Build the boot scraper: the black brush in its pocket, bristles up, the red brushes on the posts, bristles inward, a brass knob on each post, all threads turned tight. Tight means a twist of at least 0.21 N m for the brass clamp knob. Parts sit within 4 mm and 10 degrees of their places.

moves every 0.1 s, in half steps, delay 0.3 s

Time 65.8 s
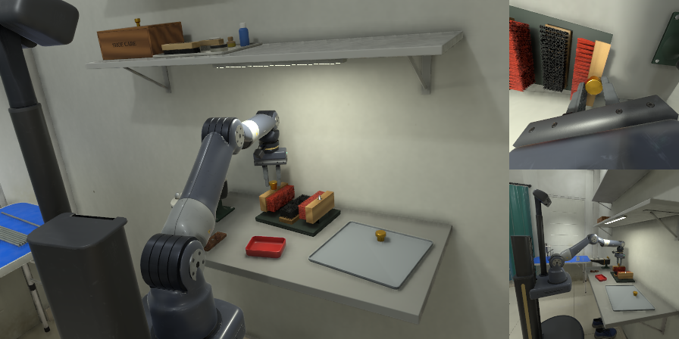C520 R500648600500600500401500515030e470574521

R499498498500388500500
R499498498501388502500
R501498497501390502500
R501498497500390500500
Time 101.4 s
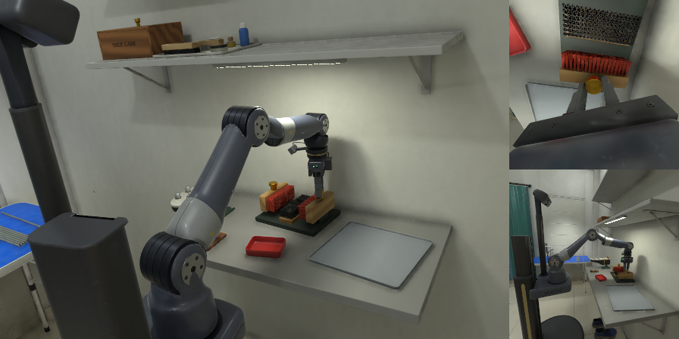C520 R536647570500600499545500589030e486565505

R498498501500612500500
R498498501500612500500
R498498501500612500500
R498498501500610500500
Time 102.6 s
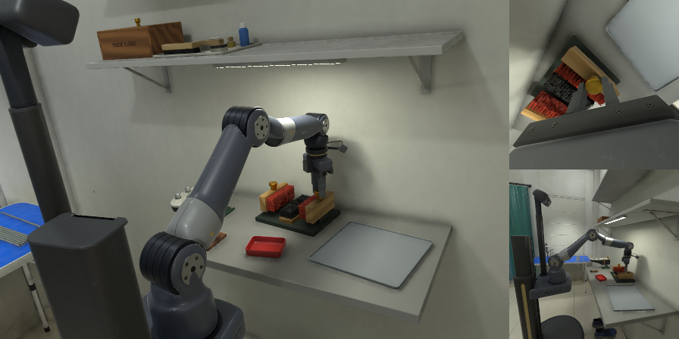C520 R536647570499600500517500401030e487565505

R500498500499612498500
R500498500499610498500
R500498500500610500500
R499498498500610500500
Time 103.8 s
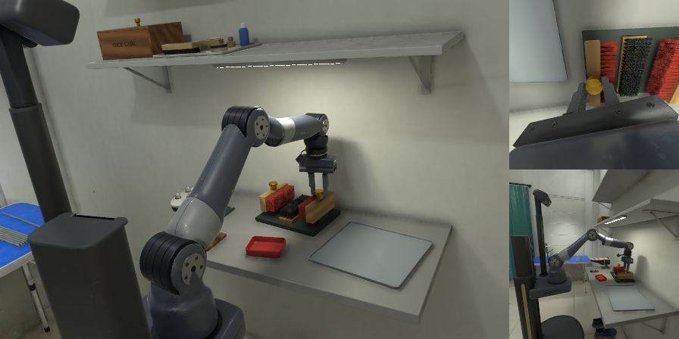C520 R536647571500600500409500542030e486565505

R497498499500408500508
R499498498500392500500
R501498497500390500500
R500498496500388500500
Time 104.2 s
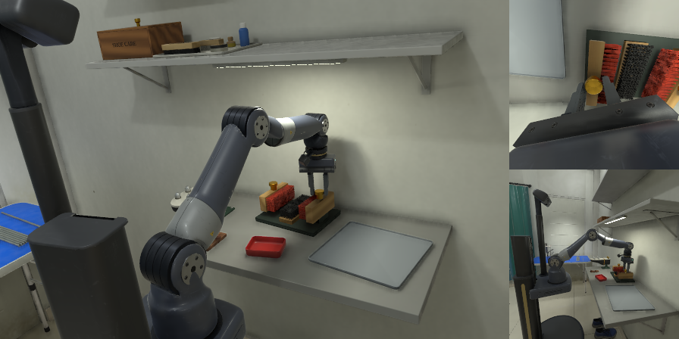C520 R536647571500600500400500510038e486565506

R498500497500390500500
R499498498500390500500
R500498500500390500500
R499498498500390500500
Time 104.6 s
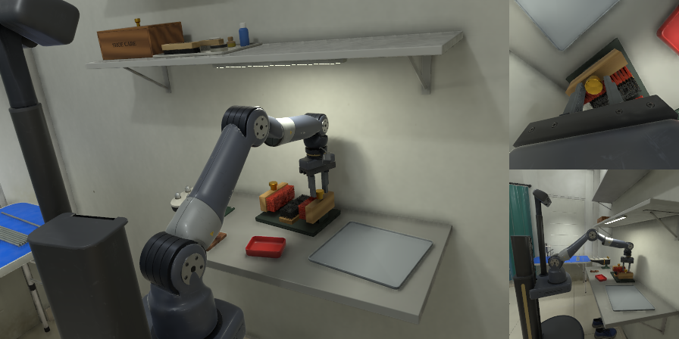C520 R536647571500600500426500433038e486565505

R499498498500390500500
R501498497500390500500
R501500497500388500500
R499500498500388500500
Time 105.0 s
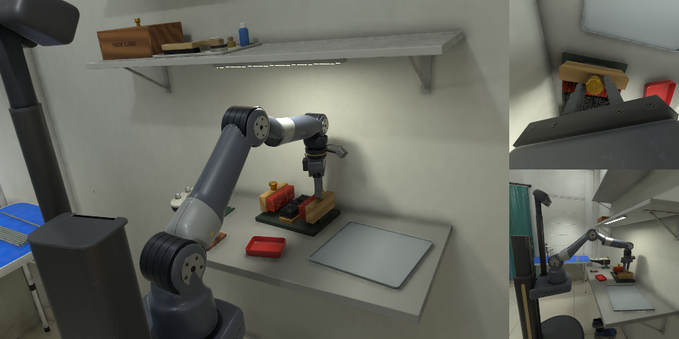C520 R536647571500600500500500400038e486565506

R499498498500390500500
R499496498500388500500
R499498498500388500500
R499498498500390500500
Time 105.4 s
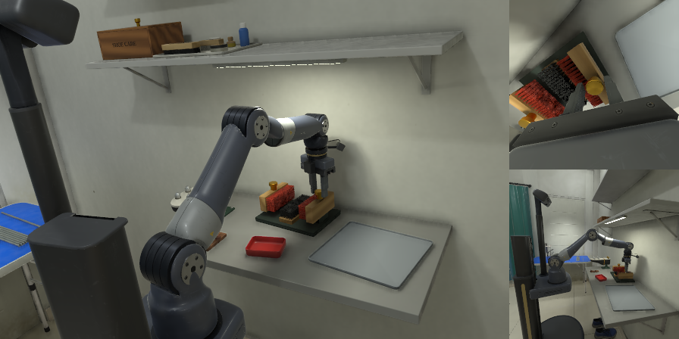C520 R536647571500600500574500433038e486565506

R499498498500390500500
R499498498500388500500
R499498498500388500500
R499498498500390500500
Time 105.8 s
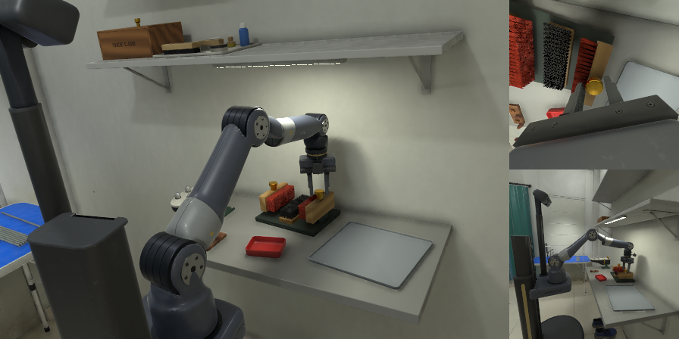C520 R536647571500600500599500510038e486565506

R499500498500390500500
R498500497500390500500
R499498498500390500500
R501496497502390499500
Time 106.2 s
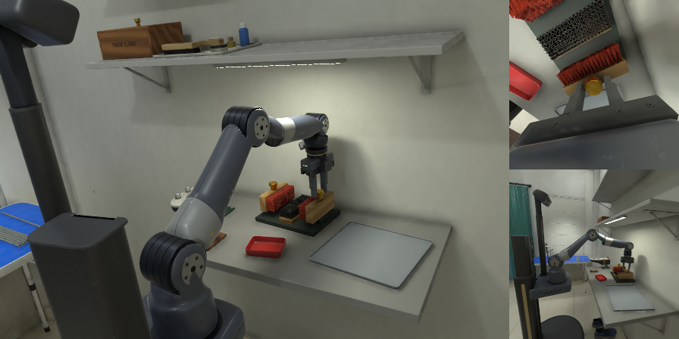C520 R536647571500600500558500581038e486565506

R501498497500388500500
R499498498500390500500
R497500499500398500500
R499498498500436500500
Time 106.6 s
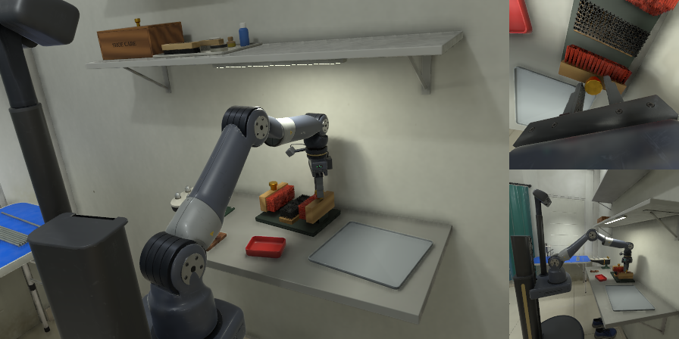C520 R536647571500600500479500598038e486565505

R501498497500476500500
hold
hold
hold
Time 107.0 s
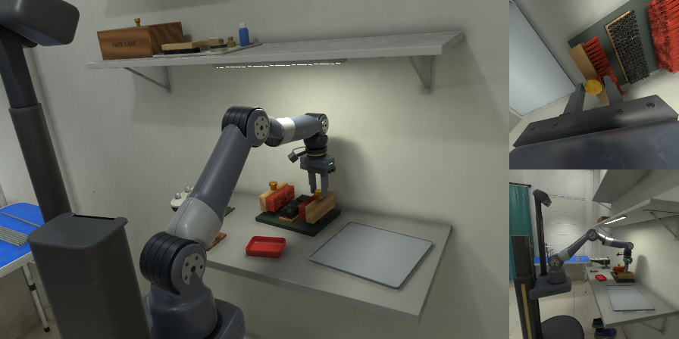C520 R536647571500600499435500576038e486565506

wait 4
R501498497500546500462
R501498497502594499500
R499500498502610499500
R499500498500612500500
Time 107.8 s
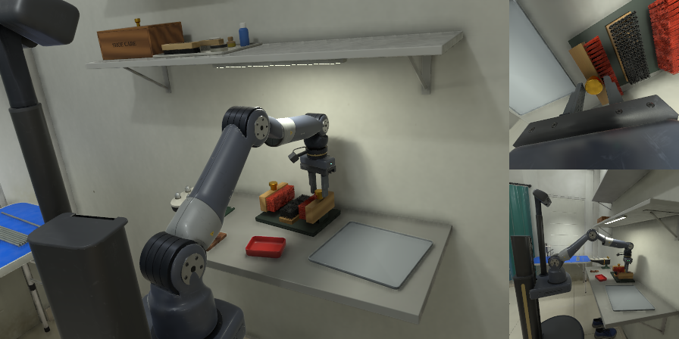C520 R536647571500600499438500579038e487565506

R499500498500610500500
R499500498500610500500
R499500498500610500500
R497500499500612500500
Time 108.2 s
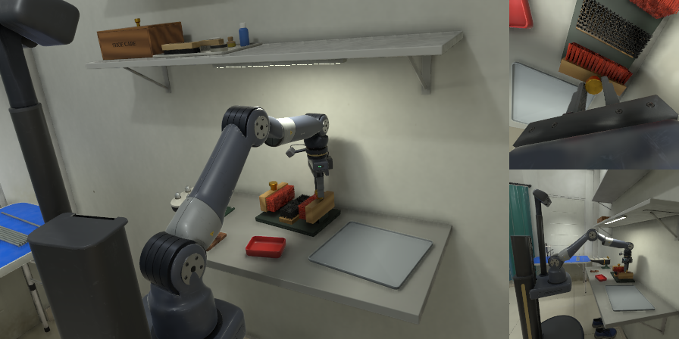C520 R537647570500600500516500599030e486565505

R499500498500610500500
R500500500500610500500
R500500500500612500500
R500500500500610500500
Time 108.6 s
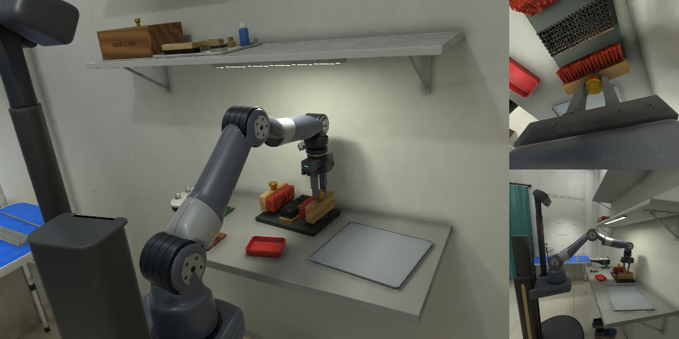C520 R536647570500600499584500555030e486565505

R500500500500610500500
R500500500500610500500
R500500500499610498500
R500500500499610498500
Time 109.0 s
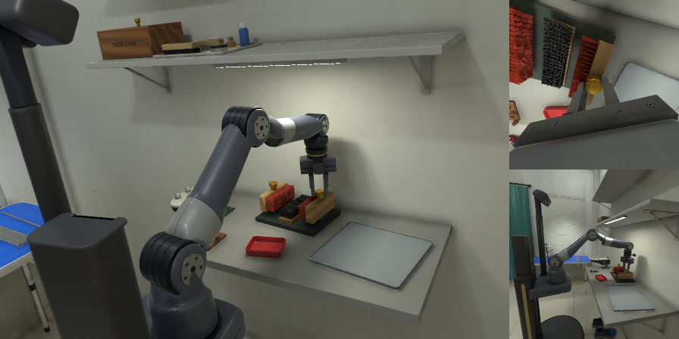C520 R536647570500600499597500474030e487565506

R502500499499610498500
R502500499499612498500
R502500499499610498500
R502500499499610498500
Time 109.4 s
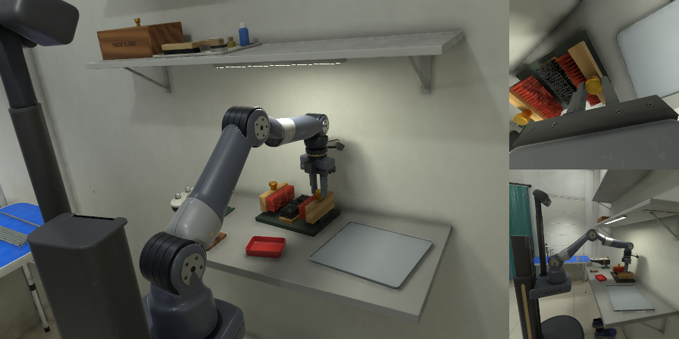C520 R536647570499600499546500411030e487565506

R502500499499612498500
R502500499499610498500
R501500497498610501500
R501500497500610500500
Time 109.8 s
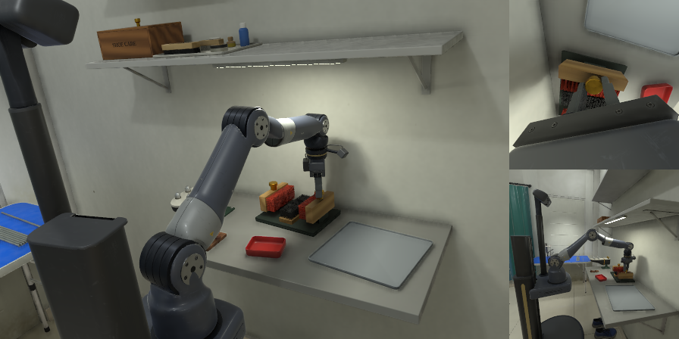C520 R536647571500600500465500406030e486565505

R501500497498612501500
R501500497498612501500
R501500497500610500500
R501500497500602500500
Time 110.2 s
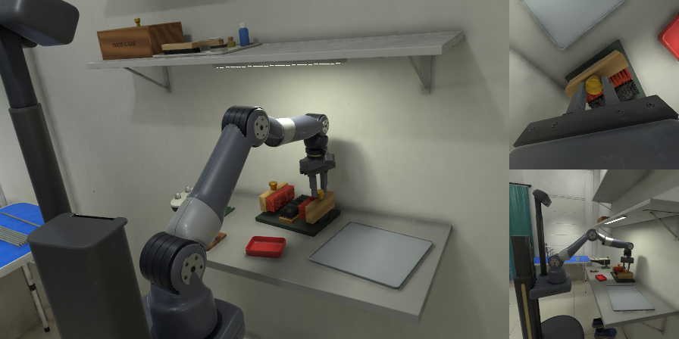C520 R536647571500600500407500463030e487565506

R500500496500566500500
hold
hold
hold
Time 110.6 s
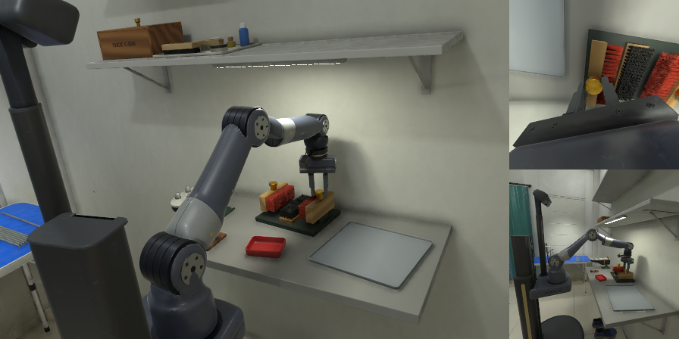C520 R536647571500600500408500538030e487565505

R499498498500500500500
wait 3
R499498498500452500510
R500500496500406500508
R500500496500390500500
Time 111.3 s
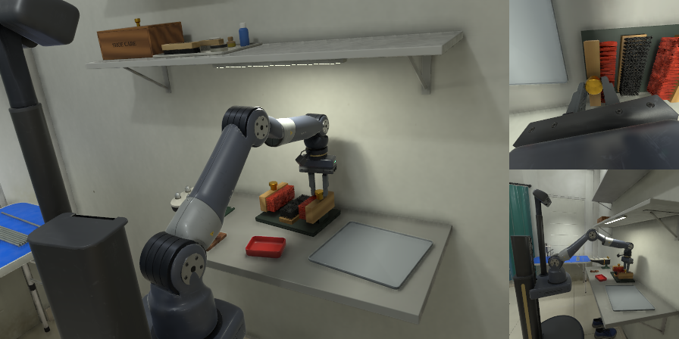C520 R536647571500600500410500543030e486565505

R499498498500390500500
R500498500500390500500
R499498498500390500500
R499498498500390500500
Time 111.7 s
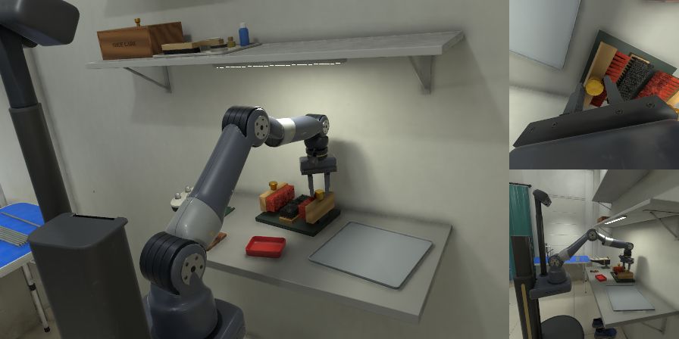C520 R536648570500600500402500478038e487565505

R499498498500390500500
R499498498500390500500
R499498498500388500500
R499498498500388500500
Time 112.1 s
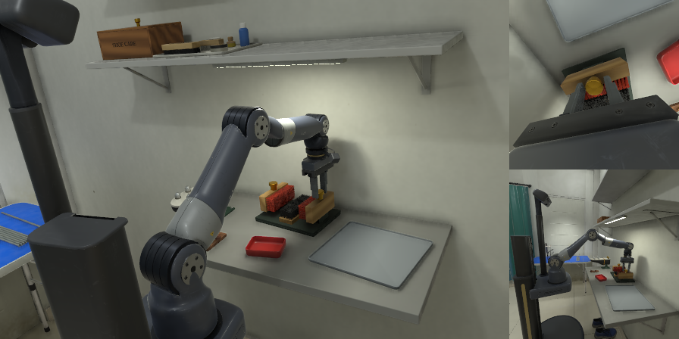C520 R536648570500600500450500413038e487565506

R499498498500388500500
R499498498500392500500
R499498498500392500500
R499498498500390500500
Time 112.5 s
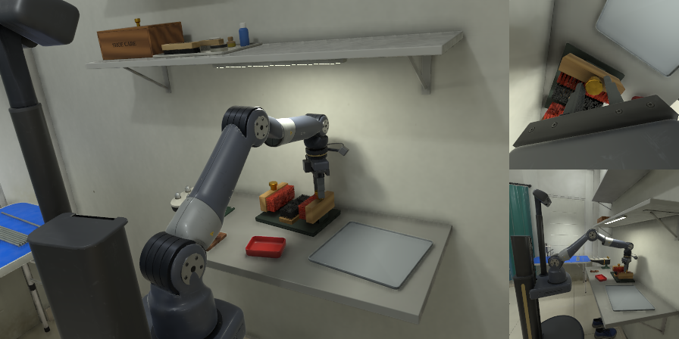C520 R536648570500600500532500405038e486565506

R501500497500390500500
R501500497500390500500
R499498498500390500500
R499498498500388500500
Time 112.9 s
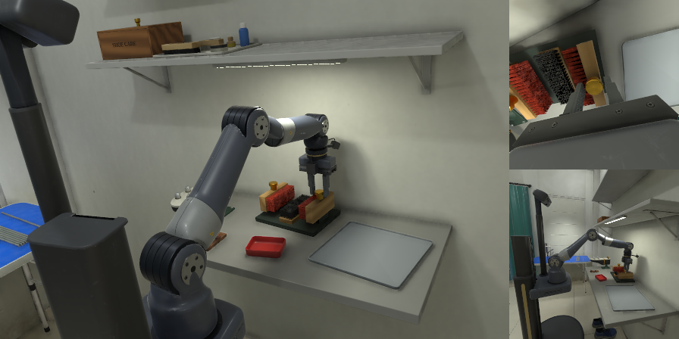C520 R536647571500600500591500460038e486565505

R499498498500390500500
R499498498500390500500
R499498498500390500500
R499498498500388500500
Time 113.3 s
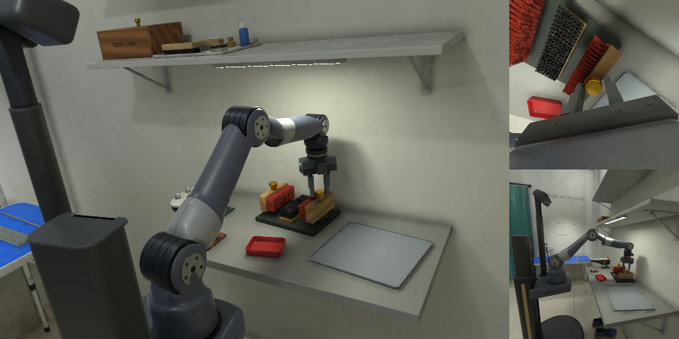C520 R536648570500600500591500541038e487565505

R499498498500390500500
R499498498500388500500
R499498498500388500500
R499498498500390500500
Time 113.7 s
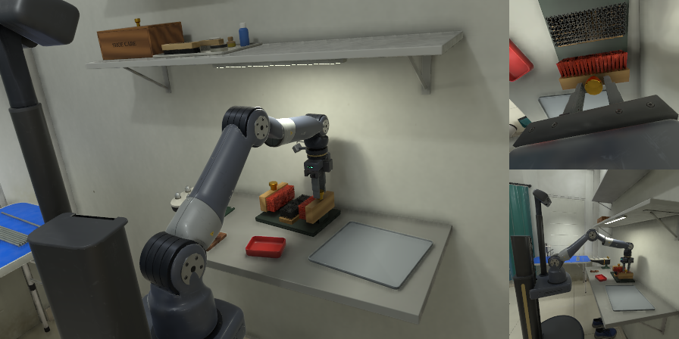C520 R536648571500600500531500595038e487565506

R499498498500398500500
R499500498500434500500
hold
hold
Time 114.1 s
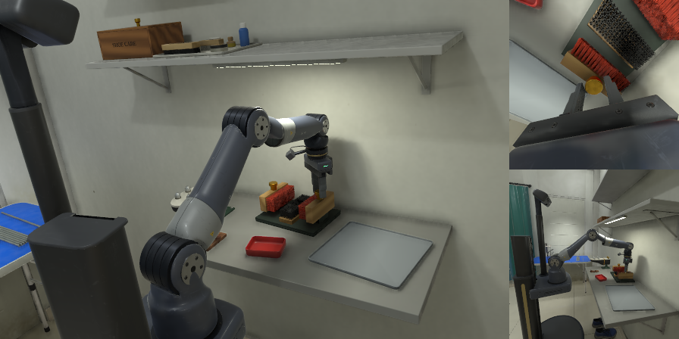C520 R536647571500600499451500587038e487565506

hold
R501498497500546500462
R501498497502592499500
R499498498502610499500
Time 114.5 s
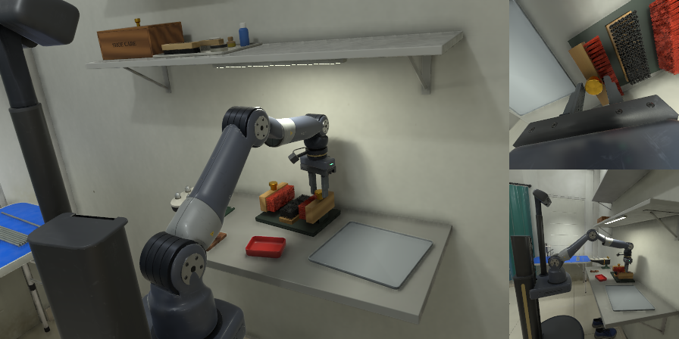C520 R536648571500600499435501576038e487565506

R499498498500610500500
R499498498500612500500
R499498498502612499500
R499498498502610499500
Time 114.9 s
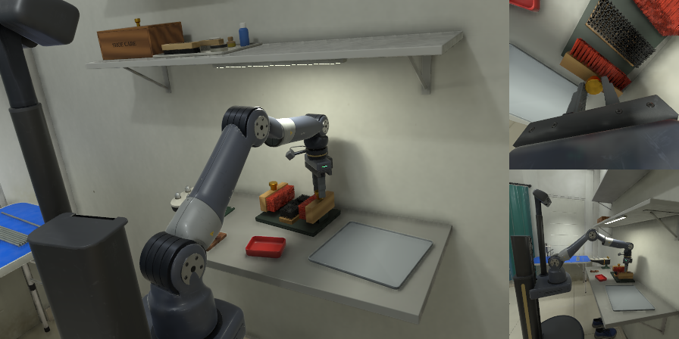C520 R537648570500600499495501600030e487565506

R499498498500610500500
R499498498500610500500
R500498500502612499500
R500498500499610498500
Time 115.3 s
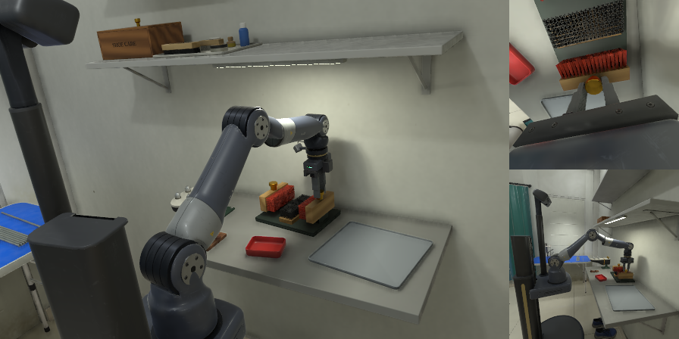C520 R536648570500600499570500571030e487565506

R500498500499612498500
R500498500501610497500
R500498500501610497500
R500498500501612497500
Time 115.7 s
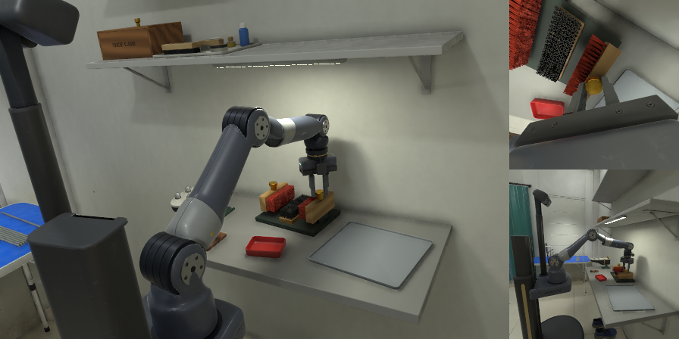C520 R536648570500600499600500495030e487565506

R502498499501610497500
R502498499499610498500
R502498499499612498500
R502498499498612497500
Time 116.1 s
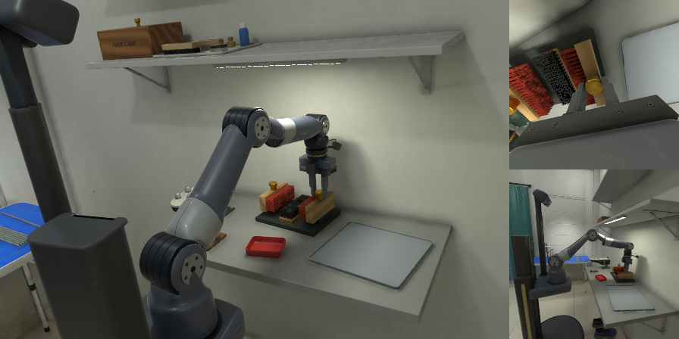C520 R536648570499600499563500423030e487565506

R502498499498610497500
R502498499497610499500
R501498497497612499500
R501498497497610499500
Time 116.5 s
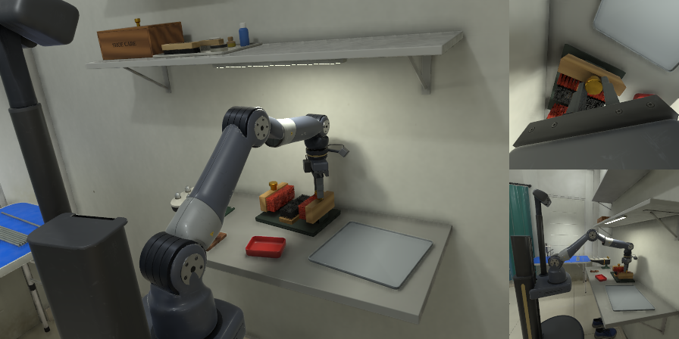C520 R536648570499600500485500401030e487565505

R501498497498610501500
R501498497498610501500
R501498497498612501500
R501498497498610501500
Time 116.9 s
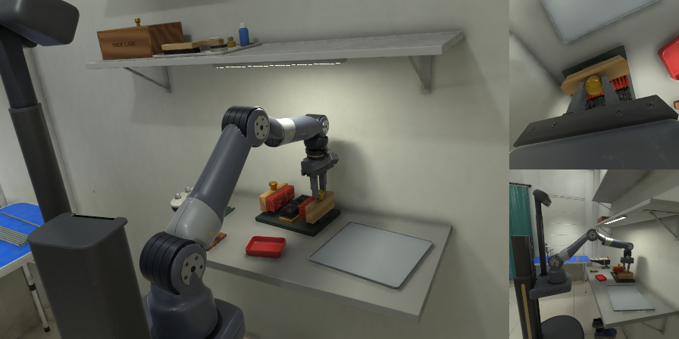C520 R536648571500600500417500445030e486565505

R501498497498604501500
R500498496500564500500
R498498497500522500500
hold
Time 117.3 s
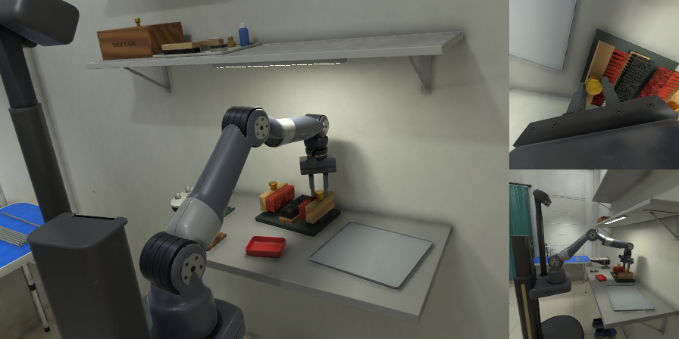C520 R536648571500600500403500524030e487565506

hold
R500498496500454500510
R500498496501406502508
R499498498501390502500
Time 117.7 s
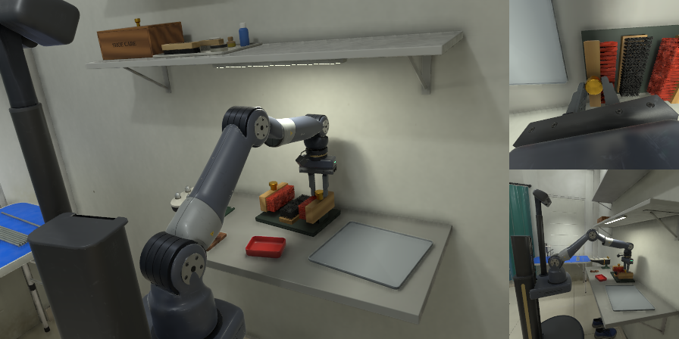C520 R536648571500600500409500542030e487565506

R500500500500390500500
R499500498500388500500
R499498498500390500500
R499498498500390500500
